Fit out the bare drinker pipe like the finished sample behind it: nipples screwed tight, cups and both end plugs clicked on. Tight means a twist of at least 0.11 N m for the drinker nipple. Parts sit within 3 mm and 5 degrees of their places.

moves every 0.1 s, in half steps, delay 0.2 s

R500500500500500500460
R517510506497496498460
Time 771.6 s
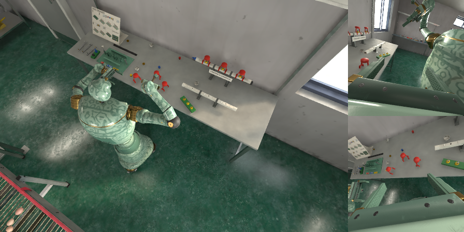C565 R446792460498573568592528473110e489784374 L368822492586507449450495414110e265847483

R546528518493492493460
R571544530487486487474
R588556538484482485500e510530511
R596562539482482484500e502510501
R599562535482482484500
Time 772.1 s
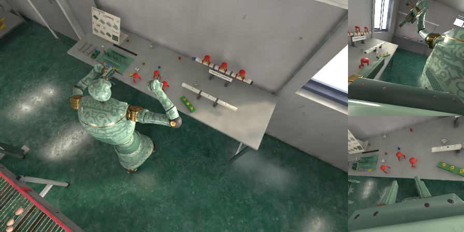C565 R462802467497580560597518482045e493792378 L368822492586507449450495414110e265847483

R599566531480480482500
R598574525480478482500
R593578518481476485500
R591584507479474484500
R589588498479474484500 L499498497
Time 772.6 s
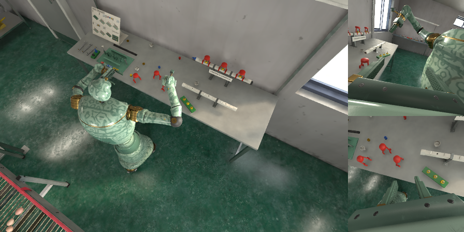C565 R485818474497588547600504498045e493792380 L368822492586507449450495414110e265847483

R589590496478474486500
R588590493477472488500
R586590492477472488500
R582594484479472489500
R573596471479472491500
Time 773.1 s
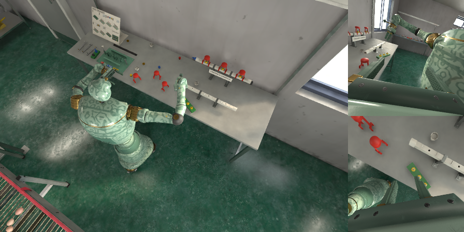C565 R510844473498597526597495525045e496801388 L368822492586507449450495414110e265847483

R567598460478472493500
R559598450478472493500
R553596448478472493500
R549588451480474494500
R539570461483480496500
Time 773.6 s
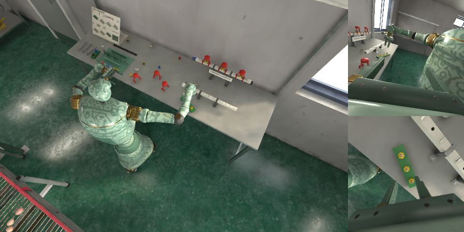C565 R524868463499600509588496548045e496811392 L368822492586507449450495414110e265847483

R526546474489488498500
R514522485494494498500
R505510492
hold
hold
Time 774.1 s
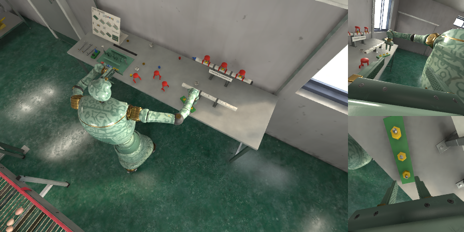C565 R530879457500600500582500557045e496817394 L368822492586507449450495414110e265847483

hold
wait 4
R500518500500496500500
R499538502
R499550502502496501500
R501548503
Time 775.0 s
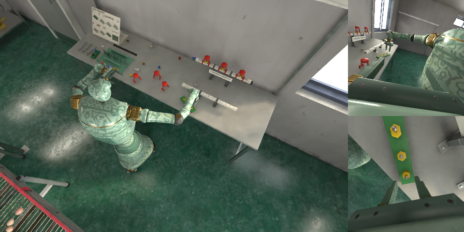C565 R530883457500600500581500558045e496819394 L368822492586507449450495414110e265847483

R500538500
R500526500
R500514500
R500506500500500500474
hold
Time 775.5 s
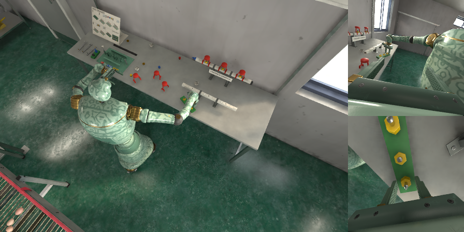C565 R531892458500600501581500559045e495823396 L368822492586507449450495414110e265847483

R498500499
R498500499
hold
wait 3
R500482500
R500462500
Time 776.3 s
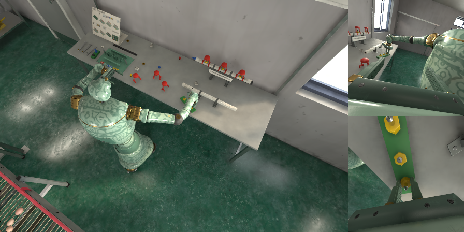C565 R531892458500600501581500559022e495824396 L368822492586507449450495414110e265847483

R503446499501496498500
R504436501501490496500
R509426504502474489500
R517420506504458483500
R523418508505444477500
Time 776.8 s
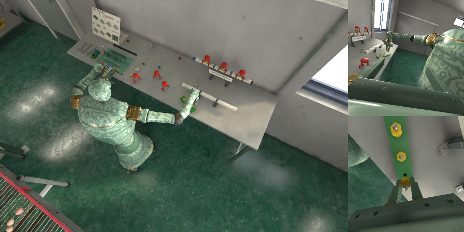C565 R532879458504600502575496566022e496816393 L368822492586507449450495414110e265847483

R525424509505440474500
R519444508503452478500
R513464506500468486500
R508484503500484493500
hold
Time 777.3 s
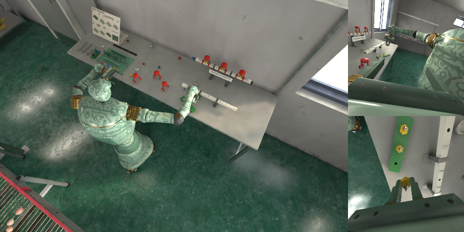C565 R537862460521597510536483592022e496804389 L368822492586507449450495414110e265847483

hold
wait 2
B501495500
B503485500
R503500499 B506474500
B509464500
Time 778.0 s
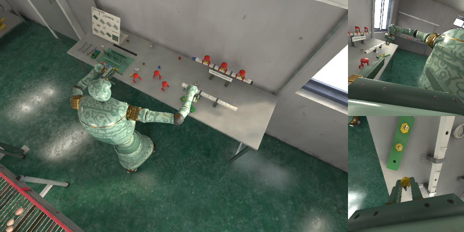C565 R538861460522597510535482592022e499803388 L368822492586506449450495414110e268847483

B511456500
B512450500
B513445500
B514441499
B514440499
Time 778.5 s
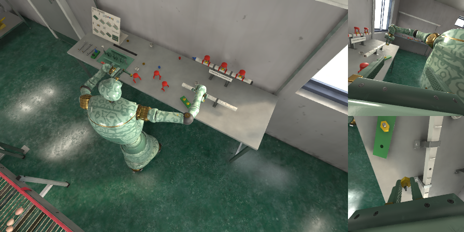C565 R564861460522597510535482592022e523803389 L394822492586507449450495414110e292847483

B514440500
B513444500
B512449500
B510456500
B508465500
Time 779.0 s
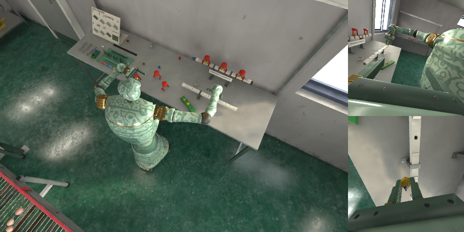C565 R593861460521597510536482592022e554803388 L424822492586507449449495414110e324847483

B506474500
B504484500
hold
hold
hold
